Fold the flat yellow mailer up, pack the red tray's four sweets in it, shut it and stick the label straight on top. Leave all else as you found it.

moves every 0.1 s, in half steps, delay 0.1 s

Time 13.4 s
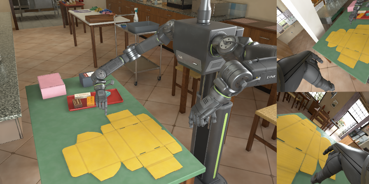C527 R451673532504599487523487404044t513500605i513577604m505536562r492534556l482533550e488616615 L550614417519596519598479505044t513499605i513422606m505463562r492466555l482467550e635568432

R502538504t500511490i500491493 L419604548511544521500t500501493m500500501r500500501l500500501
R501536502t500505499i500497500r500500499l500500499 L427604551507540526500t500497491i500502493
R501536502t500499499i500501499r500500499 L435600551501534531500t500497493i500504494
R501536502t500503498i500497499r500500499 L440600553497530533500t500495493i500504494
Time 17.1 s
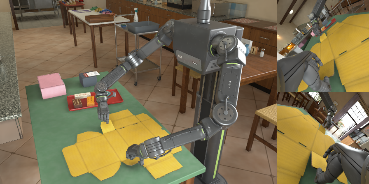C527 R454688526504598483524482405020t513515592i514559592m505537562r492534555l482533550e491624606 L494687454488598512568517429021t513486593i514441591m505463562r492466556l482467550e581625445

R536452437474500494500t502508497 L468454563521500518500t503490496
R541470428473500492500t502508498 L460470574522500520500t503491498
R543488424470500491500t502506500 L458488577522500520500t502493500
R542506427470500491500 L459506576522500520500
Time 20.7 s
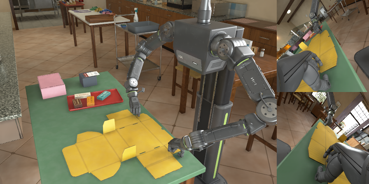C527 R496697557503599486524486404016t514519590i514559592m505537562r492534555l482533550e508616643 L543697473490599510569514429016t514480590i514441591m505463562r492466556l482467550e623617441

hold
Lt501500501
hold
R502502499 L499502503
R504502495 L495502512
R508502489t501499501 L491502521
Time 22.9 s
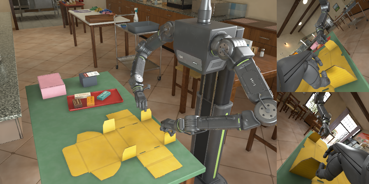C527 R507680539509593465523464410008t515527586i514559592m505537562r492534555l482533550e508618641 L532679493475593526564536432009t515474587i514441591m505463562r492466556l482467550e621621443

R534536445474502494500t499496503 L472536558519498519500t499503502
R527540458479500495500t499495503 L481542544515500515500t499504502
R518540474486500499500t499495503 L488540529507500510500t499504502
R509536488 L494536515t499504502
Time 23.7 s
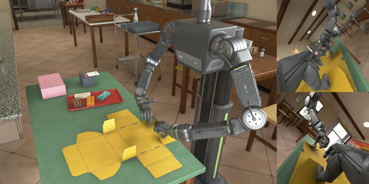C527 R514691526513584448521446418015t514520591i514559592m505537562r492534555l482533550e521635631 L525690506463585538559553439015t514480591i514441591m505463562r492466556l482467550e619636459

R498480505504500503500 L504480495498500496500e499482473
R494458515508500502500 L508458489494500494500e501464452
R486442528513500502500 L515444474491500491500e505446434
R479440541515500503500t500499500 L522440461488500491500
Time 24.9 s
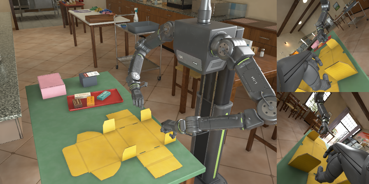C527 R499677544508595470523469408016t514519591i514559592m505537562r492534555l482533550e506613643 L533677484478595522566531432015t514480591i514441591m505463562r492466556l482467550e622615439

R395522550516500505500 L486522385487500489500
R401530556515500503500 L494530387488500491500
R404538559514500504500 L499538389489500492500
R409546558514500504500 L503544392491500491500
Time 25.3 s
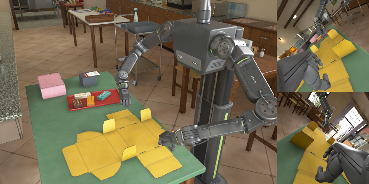C527 R480681553505598479523478405016t514519591i514559592m505537562r492534555l482533550e503612642 L530681463485598515568521430015t514480591i514441591m505463562r492466556l482467550e618614437

R419560553 L502560403492500493500
R435572544508500502500 L502572419493500495500
R461568528 L501566452
R484550513 L502550478e472522511
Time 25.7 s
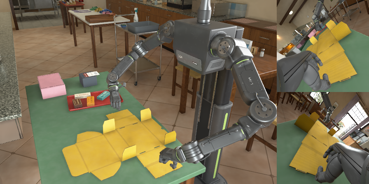C527 R466691562504599485524484404016t514519591i514559592m505537562r492534555l482533550e501616636 L530691446490599511568515429015t514480591i514441591m505463562r492466556l482467550e613618439

R497528504 L503528496
hold
L502504504
Rt501500501
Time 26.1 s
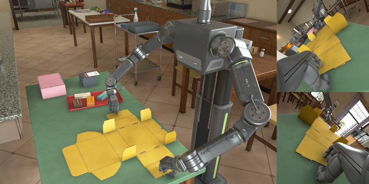C527 R463697564504599486524486404015t513520590i514559592m505537562r492534555l482533550e502620633 L530697443490599510568514428015t514480590i514441591m505463562r492466556l482467550e610621440

hold
hold
R504502495 L498502508t501501501
R506502490 L497502515
R509502484 L494502522
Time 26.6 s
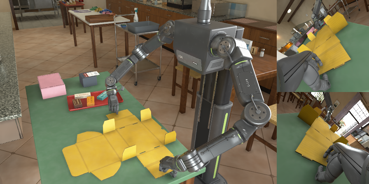C527 R463697564504599486524486404015t514520590i514559592m505537562r492534555l482533550e501620633 L530697443490599509569514428015t514480590i514441591m505463562r492466556l482467550e609621440

R511502483 L492500523
R511494487t501500502 L493494517
R509486491e494490506 L496486514
R509478491 L497478511
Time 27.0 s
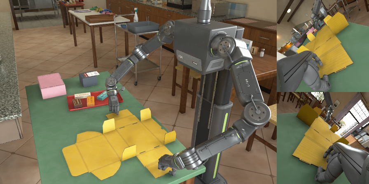C527 R464697562503599487524486404017t513518591i514559592m505537562r492534555l482533550e501620632 L529697445490599509568513428018t513482591i514441591m505463562r492466556l482467550e609621440

R510470493t502504499 L497468511t502497499
R511462487t502505497 L494460515t502496498
R514456483t502507496 L493454520503498501500t502494497
R516450475495500498500t503508496 L487450527504498503500
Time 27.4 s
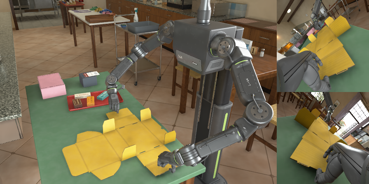C527 R465693561503599487524486404021t513514593i514559592m505537562r492534555l482533550e500617635 L528692446490599509568513428020t513485593i514441591m505463562r492466556l482467550e611619439

R521448468492500498500t503510496 L484450534507498505500t502492496
R524456464489500497500t503511496 L482456537509500509500t503491496
R522468465487500498500t503511496 L483468536509500509500t503490496
R516486475t503511496 L487484527507500505500t503491496
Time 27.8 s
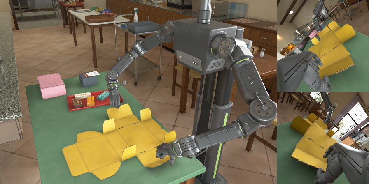C527 R467683557504599484524483404019t513516590i514559592m505537562r492534555l482533550e500614637 L526683450488599511569517429019t513484590i514441591m505463562r492466556l482467550e613616437

R509500488495500498500 L495498512t502492498
R498516505502500499500 L506514494500500500500
R491528521504500500500t501503501 L514528479496500497500t501497501
R487536530t500501503 L519536472t500499502
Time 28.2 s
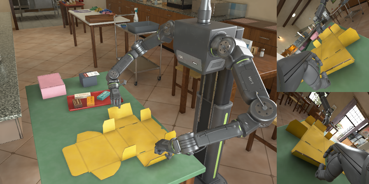C527 R468682555504598481524480405010t515525585i514559592m505537562r492534555l482533550e500614637 L525681452486598514568520429011t515476586i514441591m505463562r492466556l482467550e613616437

R485538531503500501500t500499505 L518538470t500500504
R487532530t500498505 L519532472t500501504
R491518521t500498505 L516520475t500504505i499498500
R510488485504506498500t499498504 L514508483t499506505i499497500
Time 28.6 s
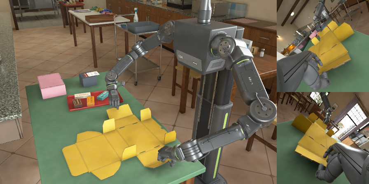C527 R465687561504598483524482405012t515523589i514559592m505537562r492534555l482533550e501616636 L528687447487598513568518429012t515476588i514441591m505463562r492466556l482467550e613618438

R531458447508512498500t499497501 L510500493501502502500t499505502i499498500
R551454409508514498500e480486488 L509496500504502503500t499507500i500496500
R561466390505514497500e477502469 L506496503505504504500t499502499i500499500
R564482379502514499500 L504496503505504504500t499506499i499494500
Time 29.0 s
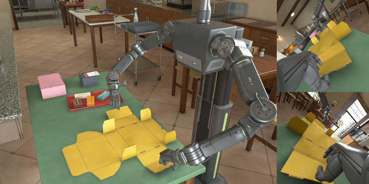C527 R468683554504599486519486403015t514520591i514559592m505537562r492534555l482533550e499614636 L530688445487598514568519429019t514482592i514438591m505463562r492466556l482467550e614618438

R562490375502516499500 L502498504505504504500t500502499i500498500
R558498376501518502500 L505496504505502504500t499507501i499493501
R552508374504522503500 L505496504505504504500t500502500i500498500
R549520371506526503500 L506496503t499507504i499493504
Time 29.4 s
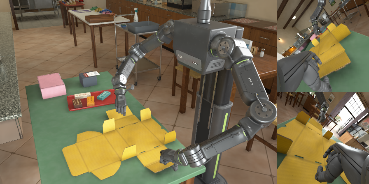C527 R479682533504599488510488401015t514520591i514559592m505537562r492534555l482533550e496619627 L530688445485597517565523428026t513487591i513434592m505463562r492466556l482467550e614618439

R543528370511530503500 L505496504504504503500t500506504i500494504
R542534368513536502500 Li500495504
R541538371515538503500 Lt500503502
R538550382513532502500 L502498504501500502500
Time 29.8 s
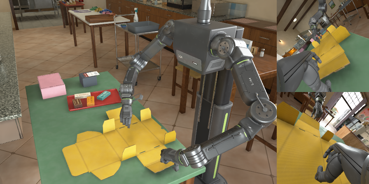C527 R486686510501600493494493400015t514520591i514559592m505537562r492534555l482533550e499631608 L531687446483597519564525427037t513494595i513426596m505463562r492466556l482467550e614619439

R533558401510524501500
R522556436
R512546471
R504530495
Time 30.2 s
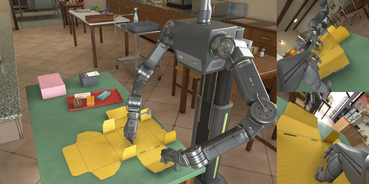C527 R492695491500600500479500402015t514520591i514559592m505537562r492534555l482533550e507639588 L531687446483597520563526427038t513495596i513426597m505463562r492466556l482467550e614619439

hold
R501512506i500500501
Ri500500501
hold
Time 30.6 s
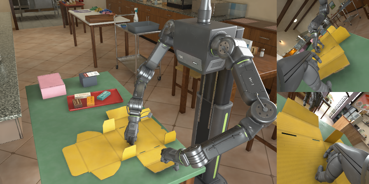C527 R493697490500600499478499402015t514520590i514559591m505537562r492534555l482533550e508639586 L531687446483597519563526427038t513495596i513426597m505463562r492466556l482467550e614619439

L500500500
hold
Ri500501502
L497506511
L489518526501500502500e489510506
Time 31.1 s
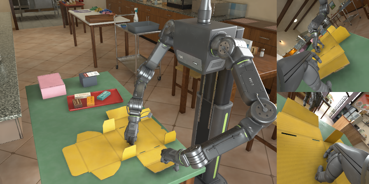C527 R493697490499600499478499403015t514520590i514559591m505537562r492534555l482533550e508639586 L531687446483597519563526427038t513495596i513426597m505463562r492466556l482467550e614619439

Rt499499501 L482520539505500504500
L479510541508500507500
L481490540512500509500
Ri499501503 L482468535513500511500
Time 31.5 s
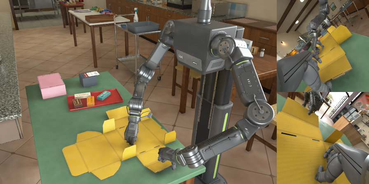C527 R492697490500600499478499403015t514520590i514558591m505537562r492534555l482533550e508639586 L528690452480595523563530428038t513495596i513426597m505463562r492466556l482467550e612621441

L483446536510500510500
Rt499500502i499502503 L479428541
L473420551
L466418564
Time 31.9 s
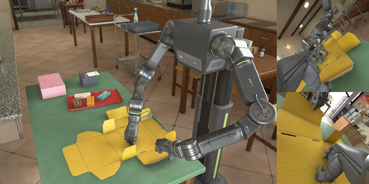C527 R492697490499600499478499403015t514519591i514558591m505537562r492534555l482533550e508639586 L525680458475593527561537430039t513496596i513426597m505463562r492466556l482467550e614621441

Ri499503502 L460424574
L454434584e473492487
Ri499503502 L449450591t500498500e460504494
L448464597e451514502
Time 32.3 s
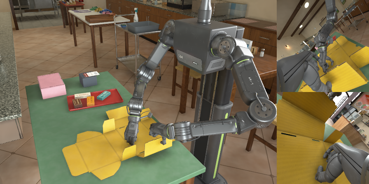C527 R493697490499600499478499403015t514520591i514558591m505537562r492534555l482533550e508639586 L518668471475593527561537430039t512496596i513426597m505463562r492466556l482467550e613617438

Ri499504502 L448480597
L450494593
L459502572
Rt499499501
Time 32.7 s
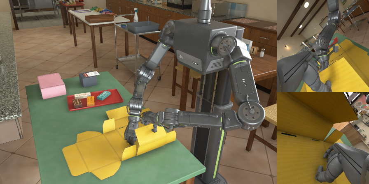C527 R493697490499600499478499403014t514520591i514559591m505537562r492534555l482533550e508639586 L509664487476593528561537430037t512494596i513426597m505463562r492466556l482467550e604621439

L499498503
L519486467
L532476446503500501500t500501500
Ri499504503 L536472437506500503500
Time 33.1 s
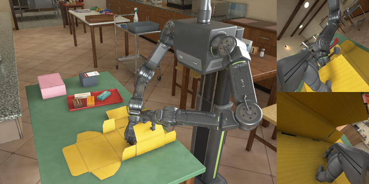C527 R493697490500600499478499403014t514520590i514559591m505537562r492534555l482533550e508639586 L509663487475593528561537430037t513494596i513426597m505463562r492466556l482467550e602622440

L548476449504502503500i500505495
L565486474494508497500
L582504508486512491500i500505495
L594528540482516487500i500504498
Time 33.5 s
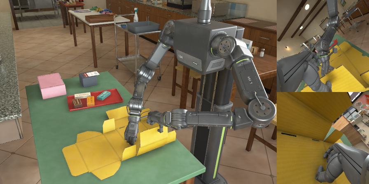C527 R493697490499600499478499403015t514520590i514558591m505537562r492534555l482533550e508639586 L518660479476593528559537428036t512495596i513430592m505463562r492466556l482467550e611616436

L596550560481520485500i500504499
L595562567478522485500i500505500
Ri499505503 L582566560480520484500i500505500
L562564544482518487500i500505500
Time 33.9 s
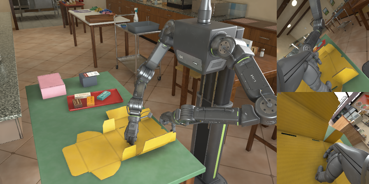C527 R493697490499600499478499403015t514520590i514559591m505537562r492534555l482533550e508639586 L535668488486597518553523418033t512496596i513435591m505463562r492466556l482467550e617612436

L537550526488512491500i500505500
Rt499498501 L516528512t500496499i500502500
Rt500498501 Lt500487498i501507498m500500498r500500498l500500498
L501502502499502498500t500497496i500501500m500500501r500500499l501500500
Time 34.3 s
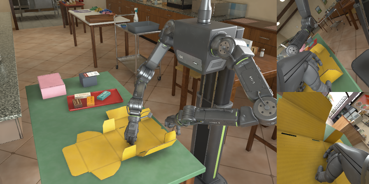C527 R493697490499600499478499403015t514520590i514559591m505537562r492534555l482533550e508639586 L541676493492599512548515414029t513494595i514440591m505463562r492466556l482467550e618614437

Lt501493496i500500501m500500501r500500501l500500501
Ri499506503 Lt501495497m500500501r500500501l500500501
Li500502500
Lt500493497i501509496m500500498r500500498l500500498
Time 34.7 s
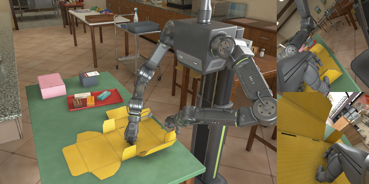C527 R493697490499600499478499403015t514520590i514558591m505537562r492534555l482533550e508639586 L541677493493599512548514413019t513484591i514441592m505463563r492466556l482467550e618615437

L501504502t500503499i500501500m500500499r500500499l501500500
L500520504t501496500i500499501m500500501r500500501
L501536506t501499500i500500501m500500501r500500501l500500501
L499544507t500501501i500500501
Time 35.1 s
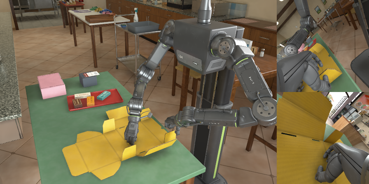C527 R493697490499600499478499403015t514520590i514558591m505537562r492534555l482533550e508639586 L541678493493599512548514413015t514482590i514444591m505464562r492466555l483467550e617615438

L498542505t500497500i500505500
Ri499507503 L497526504t500496500
L499512503i500505500
Lt501496500i501505500
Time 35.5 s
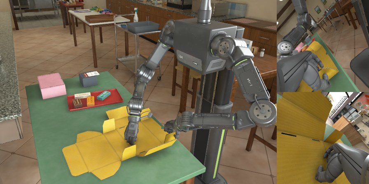C527 R493697490499600499478499402015t514520590i514559591m505537562r492534555l482533550e508639586 L541685494493599512548514413010t514478591i515448591m505464562r492466556l482467550e616619440

Lt500496500i500505500
Li500505500
Ri499507504 Lt500501500i501505500
Li501505500
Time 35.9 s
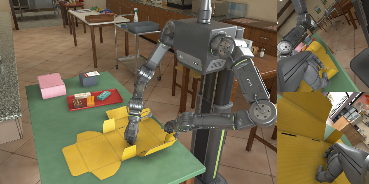C527 R493697490499600499478499402015t514520590i514559591m505537562r492534555l482533550e508639586 L541685494493599512548514413004t514475591i515453592m505464562r492466556l482467550e616619440

Lt500497499i500502499
Lt501491497i501505496m500500498r500500498l501499498
Lt502486494i502509493m500500497l501500498
Lt502486494i502509494r500500497l501500498
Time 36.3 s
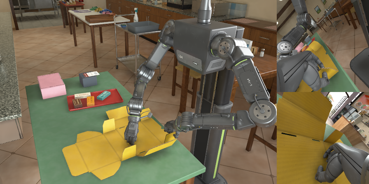C527 R493697490499600499478499402015t514520590i514559591m505537562r492534555l482533550e508639586 L541685494493599512548514413000t514474590i516458590m505464561r492466555l482467549e616619440

Rt499497502 Lt502485493i502508496m500500497l500500498
L499500503500498500500m500500497r500500498
Lt502485493r500500498l500500498
Ri499508503 Lm500500497r500500498l501500498
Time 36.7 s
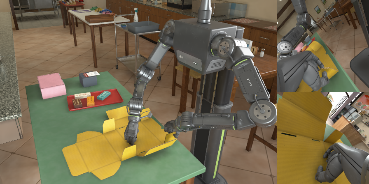C527 R493697490499600499478499403015t514520591i514559591m505537562r492534555l482533550e508639586 L541685494493599512548514413000t515473591i517461589m505464557r492465553l482467547e616619440

Ri499508504 L498500501r500500498
L492494498t502485492r500500498l500499498
Rt500497501 L481486494
L467480489m500500498r500500498l500500498e476498493
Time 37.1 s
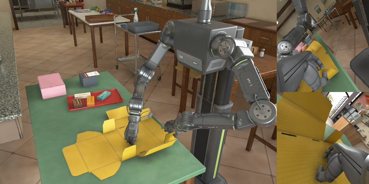C527 R493697490499600499478499403015t514520591i514559592m505537562r492534555l482533550e508639586 L541684494493599512548514414000t515473591i517461589m505463556r492465551l482466545e616619440

L455478484
L445480478t500485492i502508495m500500498r500500498l500499499
Ri499507503 L438486474
L435496469
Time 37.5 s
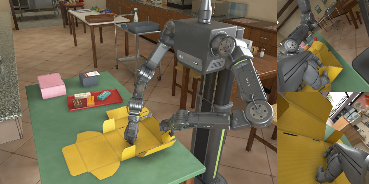C527 R492697490499600498478498403018t514518591i514562592m505537562r492534555l482533550e508639586 L533681491493599512548514414000t517473591i517461590m506462554r492465549l482466543e612619439

Rt500503499i500496499 L437508468i502509493m500500499r500499498
Rt501508497i502487497m500500498r500500498l500500498 L439520467
Rt501513495i503483494m500500497 L442532468
Rt501512496i502486495r500500497l501500498 L446546472t498486494i502510492
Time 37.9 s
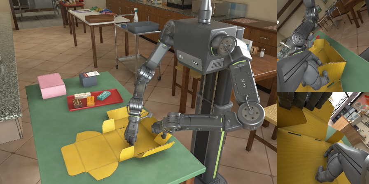C527 R493697490499600499478498403013t514522589i514558590m505537561r492534555l482533549e508639586 L523681485493599512548514414000t517472590i517460590m505461551r492464547l482465543e604621440

Rt501508499i501493498m500500497l501500498 L456550478
Rt500492503i498508504m500500499r500500499l501500500 L475542488t500486493i502509493
Rt500488503m500500503r500500502l500500502 L500524500
Rt499486504i498511504m500500504r500500502 L531494515
